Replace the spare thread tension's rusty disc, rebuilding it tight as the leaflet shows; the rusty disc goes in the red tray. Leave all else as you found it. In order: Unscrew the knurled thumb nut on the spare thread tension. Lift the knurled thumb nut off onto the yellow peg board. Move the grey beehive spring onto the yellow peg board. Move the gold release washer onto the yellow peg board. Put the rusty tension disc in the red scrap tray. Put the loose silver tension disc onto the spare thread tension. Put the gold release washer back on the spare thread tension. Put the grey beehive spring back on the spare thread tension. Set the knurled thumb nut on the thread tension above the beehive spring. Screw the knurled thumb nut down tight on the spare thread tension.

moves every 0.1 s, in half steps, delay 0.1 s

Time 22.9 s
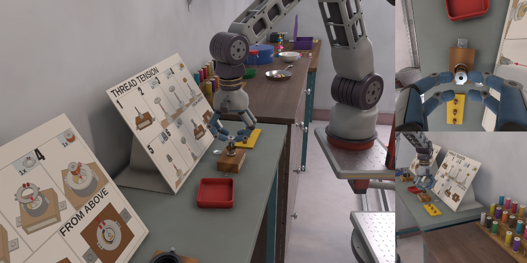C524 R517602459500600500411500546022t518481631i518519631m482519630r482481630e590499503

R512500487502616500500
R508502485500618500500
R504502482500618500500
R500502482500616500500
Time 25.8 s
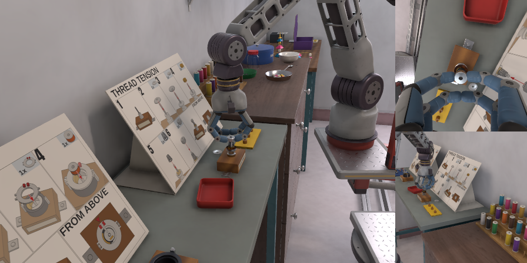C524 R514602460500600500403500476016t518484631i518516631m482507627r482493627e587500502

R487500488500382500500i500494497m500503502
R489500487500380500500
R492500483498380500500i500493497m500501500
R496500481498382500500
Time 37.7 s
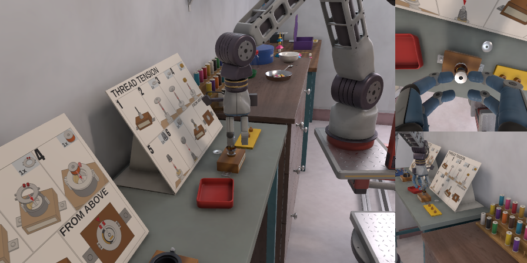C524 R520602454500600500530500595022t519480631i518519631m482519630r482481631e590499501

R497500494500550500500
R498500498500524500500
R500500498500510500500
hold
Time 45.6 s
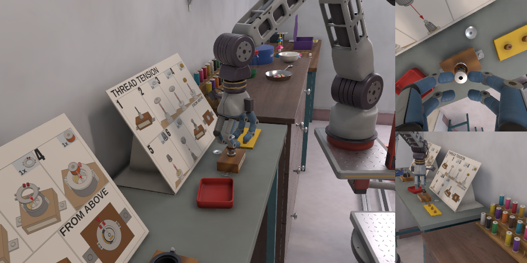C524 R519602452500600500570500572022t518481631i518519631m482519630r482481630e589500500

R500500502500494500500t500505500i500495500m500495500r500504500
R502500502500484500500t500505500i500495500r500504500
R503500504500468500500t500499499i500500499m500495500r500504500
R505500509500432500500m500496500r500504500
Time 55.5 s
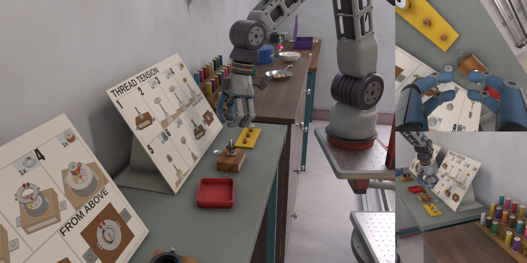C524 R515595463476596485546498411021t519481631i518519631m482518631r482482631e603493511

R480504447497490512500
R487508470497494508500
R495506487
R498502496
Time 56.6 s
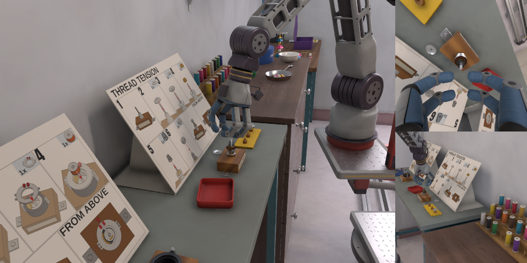C524 R511596453470594482553500415021t519481631i518518631m482518631r482482631e600494508

R500530500
R500532500
R500528500
R500520500
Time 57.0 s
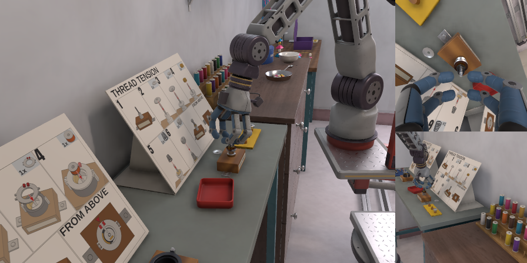C524 R511602453470594482553500415021t519481631i518518631m482518631r482482631e597495506

R500512500
hold
hold
hold
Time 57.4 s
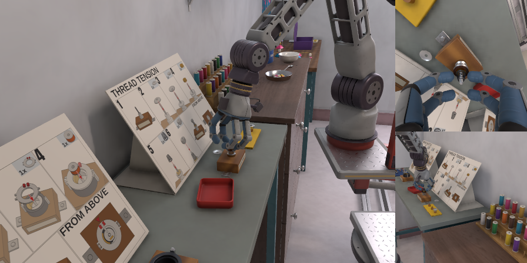C524 R511604453470594482553500415021t519481631i518518631m482518631r482482631e597495506

R500500500500500502500t500503500i500496500m500496500r500504500
Rt500505500i500495500m500495500r500505500
R502500500500498500500i500495500m500495500r500505500
Rt500504500i500495500m500495500r500505500
R500500500t500499500i500499500m500499500r500501500
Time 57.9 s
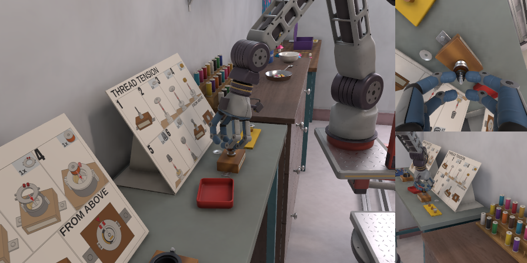C524 R511604453470594481553500415013t519485631i518514631m482514631r482486631e597495506

Rt500500498i500496497m500497498r500503498
Rt500503497i500493495m500495496r500505496
Rt500505497i500492495m500493496r500507496
Ri500494497m500495497r500505497
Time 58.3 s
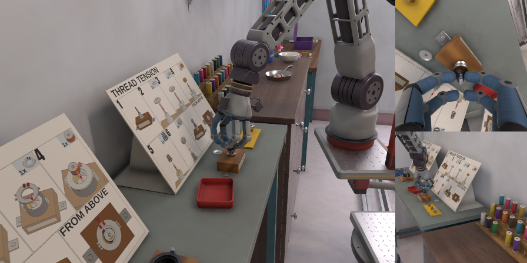C524 R511604453470594481553500415011t519485630i518513630m482509628r482491628e597495506

Rt500506498i500492497m500496499r500504499
R500498500
R500488500t500506497i500491496m500497499r500503499
R500478500
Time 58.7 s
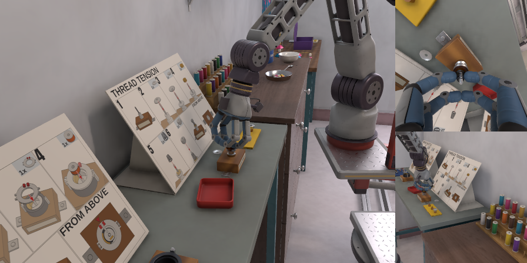C524 R511604453470594481553500415011t519486630i518513630m482506628r482494628e597495506

R500468500
R502466502
R506472517500502500500
R514482534
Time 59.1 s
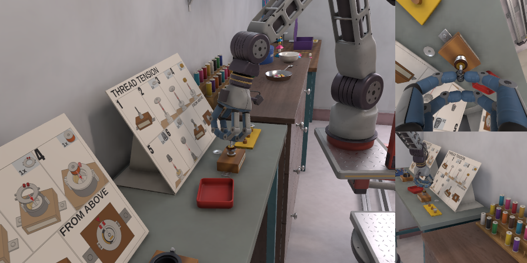C524 R511597453470594481553500415011t519486630i518513630m482506628r482494627e601493509

R523492557500504500500
R531498574500506498500
R534506585500508498500
R536512587502508498500
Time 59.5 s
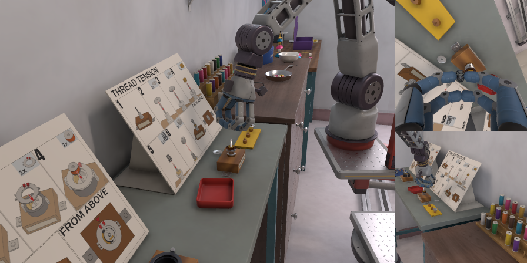C524 R517596467470594482550500413011t519486630i518513630m482506628r482494627e609491516

R536518587502508498500
R534522583502506498500
R531530574500506498500
R527536562500506498500
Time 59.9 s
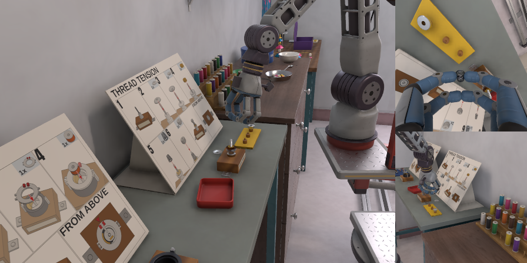C524 R524600485470594484546500411011t519486630i518513630m482506628r482494627e617489522

R518534538
R508524517502502500500
R501514506
R500506502
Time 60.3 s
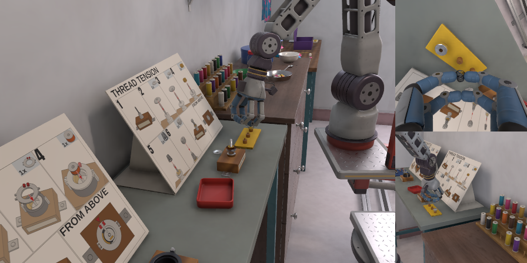C524 R528607492470594485543500410011t519486630i518513630m482506628r482494627e616489522

hold
hold
hold
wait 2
R500510500
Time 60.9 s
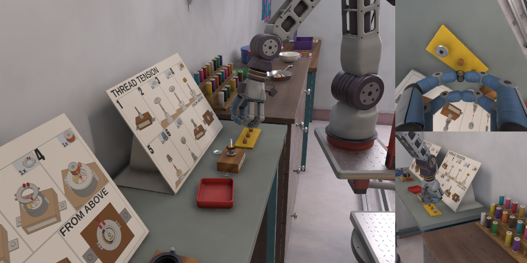C524 R527607492470594486543500410011t519486630i518513630m482506628r482494627e616489522

R502520500
R502526500
R502526500
R500522500
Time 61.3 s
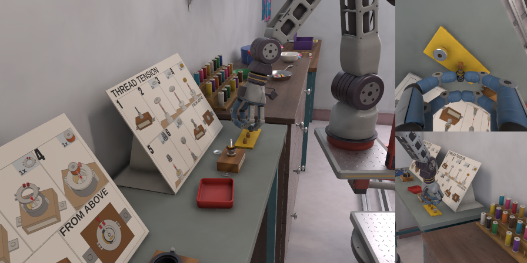C524 R528611492470594486543500410011t519486630i518513630m482506628r482494627e613490521

R500516500
hold
hold
hold
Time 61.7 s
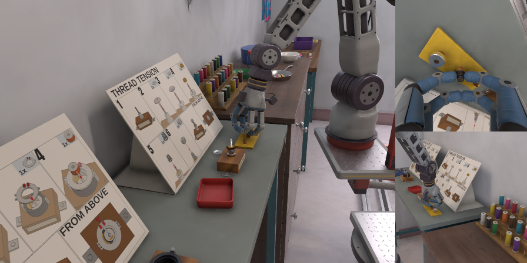C524 R528614492470594486543500410011t519486630i518513630m482506628r482494627e611490521

Rt500503498i500495498m500498499r500502499
Rt500500501i500499500m500499500r500501500
Rt500499500i500501500m500501500r500499500
R500500500500498500500
Rt500499500i500501500m500502500r500498500
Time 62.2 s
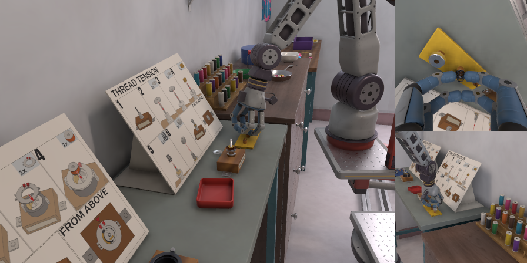C524 R528614492470594485543500410013t519485631i518514631m482507628r482493628e611490521

Rt500498500i500502500
Rt500495499i500505499m500505500r500495500
Rt500496499m500508501r500492501
Rt500499500i500503500m500508502r500492502
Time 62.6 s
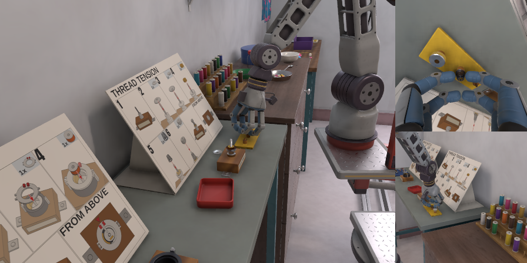C524 R528614492470594485544500410019t519481630i518517630m482510628r482490628e611490521

Rm500506502r500494502
Rt499503501i500498501m500502502r500498502
R500496500t499502500i500498500
R500490500
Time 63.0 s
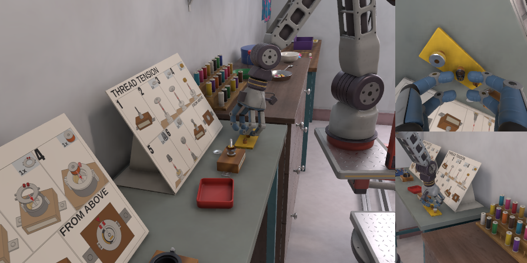C524 R528614492470594485544500410019t519482631i518518631m482517630r482483630e611490521

R500482500
R500476498
R494462485
R486452468500498500500
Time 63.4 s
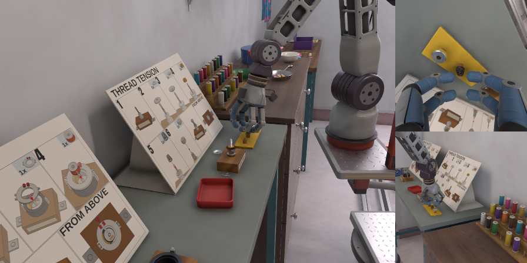C524 R528610492470594485544500410018t518483631i518517631m482517631r482483631e615489522

R477452443500496500500
R467458422500494500500
R460468409500492502500
R459476404498492502500
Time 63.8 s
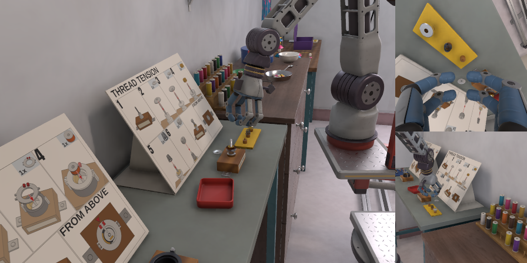C524 R522600478470594485547500412018t518483631i518517631m482517631r482483631e612490518

R461484405498492502500
R463490407498492502500
R469502424
R476512447498496502500
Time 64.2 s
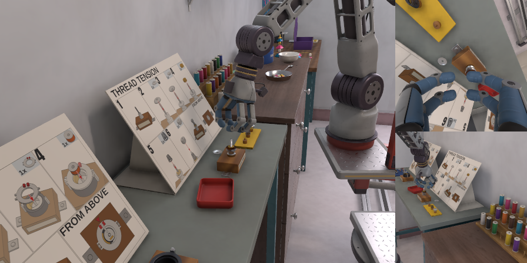C524 R514597458470594482552500414018t518483631i518517631m482517631r482483631e602493510

R487518472
R497522492
R502526500
R500524500
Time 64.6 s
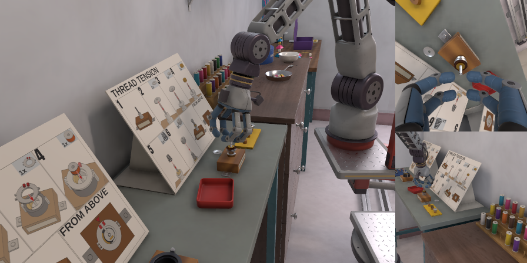C524 R511601453470593481553500415018t518483631i518517631m482517631r482483631e598495507

R500522500
R500518502
R500512502
R500504500
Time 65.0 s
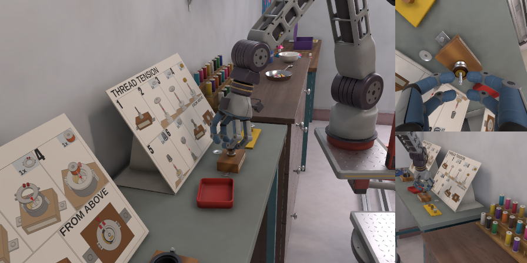C524 R511605453470593481553500415018t518483631i518517630m482517631r482483631e597495506

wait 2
Rt501501500
hold
Rt500503500i500497500m500496500r500504500
Rt500504500i500495500m500495500r500505500
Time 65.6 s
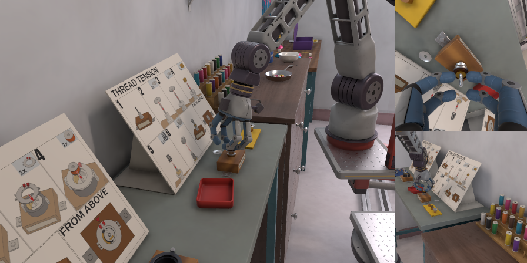C524 R511605453470593481553500415016t519484630i518516630m482516631r482484631e597495506

Rt500504500m500495500r500505500
Rt500501500i500498500m500496500r500504500
R500502500t500501499i500497498m500498498r500502498
Rt500503498i500494497m500496497r500504497
Rt500504497i500492495m500494496r500506496
